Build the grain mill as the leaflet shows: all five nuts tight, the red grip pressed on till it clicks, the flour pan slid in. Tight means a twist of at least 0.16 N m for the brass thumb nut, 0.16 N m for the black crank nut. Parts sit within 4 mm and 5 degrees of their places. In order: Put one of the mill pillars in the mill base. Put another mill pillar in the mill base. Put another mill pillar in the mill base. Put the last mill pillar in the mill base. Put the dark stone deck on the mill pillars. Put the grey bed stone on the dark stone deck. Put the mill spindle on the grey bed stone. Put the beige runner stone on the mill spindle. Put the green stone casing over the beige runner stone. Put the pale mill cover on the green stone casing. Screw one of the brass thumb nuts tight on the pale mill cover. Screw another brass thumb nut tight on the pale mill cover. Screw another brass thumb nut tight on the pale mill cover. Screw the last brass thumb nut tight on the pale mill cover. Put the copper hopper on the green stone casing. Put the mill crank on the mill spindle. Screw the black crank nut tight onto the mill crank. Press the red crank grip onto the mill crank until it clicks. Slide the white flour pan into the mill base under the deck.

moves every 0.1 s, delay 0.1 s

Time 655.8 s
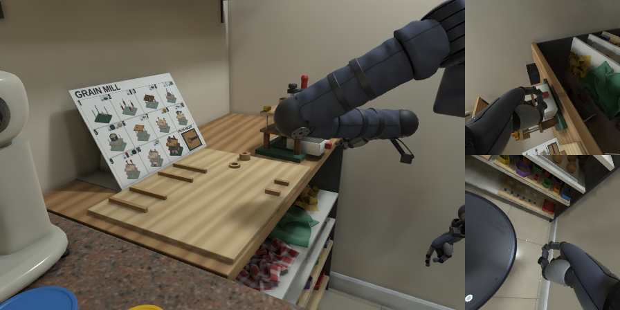C521 R694704498524593471440537571000t532578595i529610621m505540564r490537559l478537554e717577472 L577583491418550529467500406000t533422595i529390621m505460564r490463558l478463554e533545430

L493509505e497496499
L492504506e496493500
L489501507e494491498
L487500509
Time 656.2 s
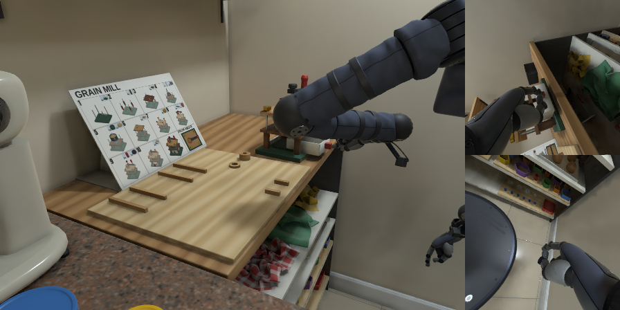C521 R694704498524593471440537571000t532578595i529610621m505540564r490537559l478537554e717577473 L575586493418550529467500406000t533422595i529390621m505460564r490463558l478463554e532543429

L485500510
L484500512
L483500512
L484499511
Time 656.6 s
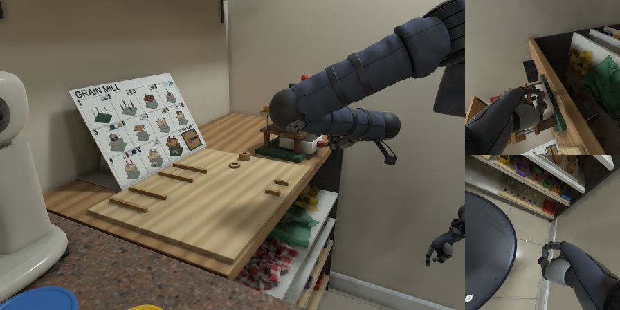C521 R694704498524593472440537571000t532578595i529610621m505540564r490537559l478537554e717577473 L568587498418550529467500406000t533422595i529390621m505460564r490463558l478463554e530540428

L488499509
L492500506
L494500504e497494501
L494500504
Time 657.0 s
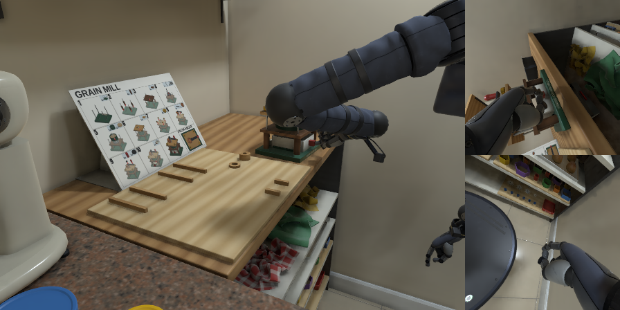C521 R694704498524593472440537571000t532578595i529610621m505540564r490537559l478537554e717577473 L563586501418550529467500406000t533422595i529390621m505460564r490463558l478463554e528537426

L494500504i499501500
L495500503500500500500
L497500502
hold
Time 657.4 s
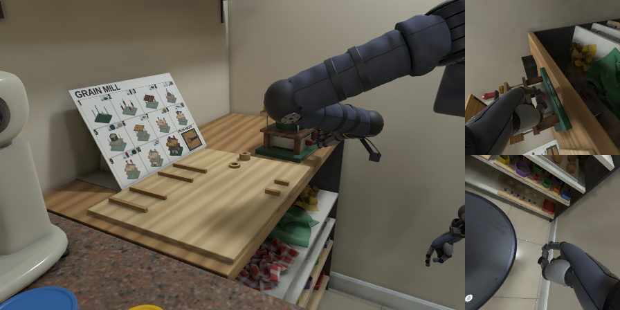C521 R694704498524593472440537571000t532578595i529610621m505540564r490537559l478537554e717577473 L561586503419550529466500406000t533422595i529391621m505460564r490463558l478463554e527535426

hold
L505497496
L512494491
L520491486i500499500
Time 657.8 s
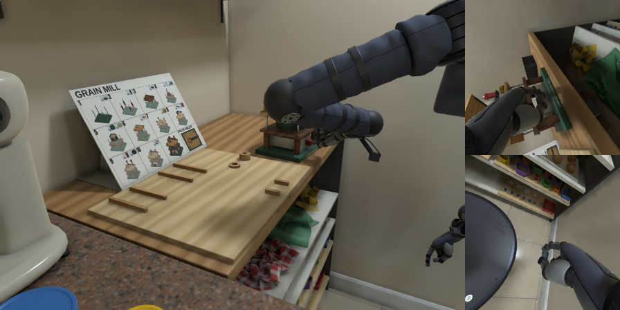C521 R694704498524593472440537571000t532578595i529610621m505540564r490537559l478537554e717577473 L561586502419550529466500406000t533422595i528391621m505460564r490463558l478463554e527535426

L524486484e505507509
L522478485
L518472487
L513475490
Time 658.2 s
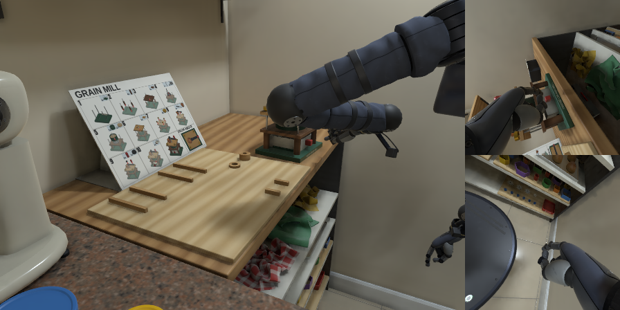C521 R694704498524593472440537571000t532578595i529610621m505540564r490537559l478537554e717577473 L571580496419550529466500406000t533422595i528390621m505460564r490463558l478463554e529538429

L509483493
L504491497
hold
hold
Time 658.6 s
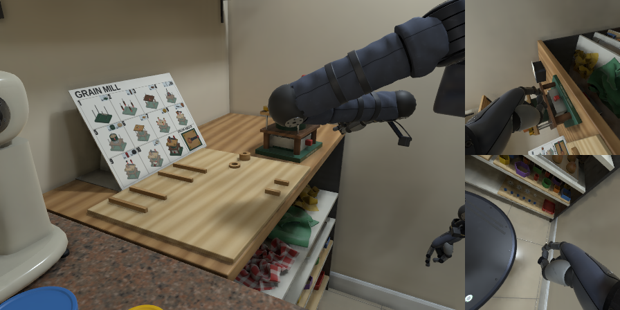C521 R694704498524593472440537571000t532578595i529610621m505540564r490537559l478537554e717577473 L575572493419550529466500406000t533422595i528390621m505460564r490463558l478463554e530538431

L500500500
hold
hold
hold
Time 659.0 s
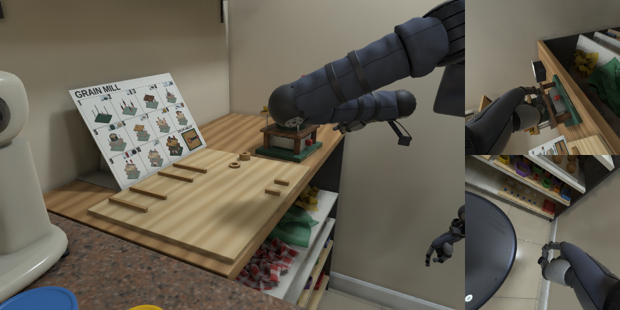C521 R694704498524593471440537571000t532578595i529610621m505540564r490537559l478537554e717577473 L575571493418550529466500406000t533422595i528390621m505460564r490463558l478463554e530538432

hold
hold
hold
hold
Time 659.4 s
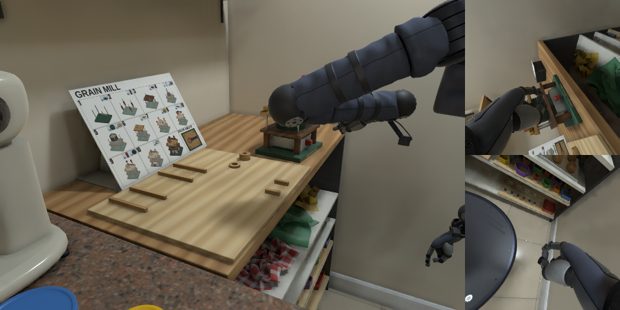C521 R694704498524593471440537571000t532578595i529610621m505540564r490537559l478537554e717577473 L575571493418550529466500406000t533422595i528390621m505460564r490463558l478463554e530538432

done
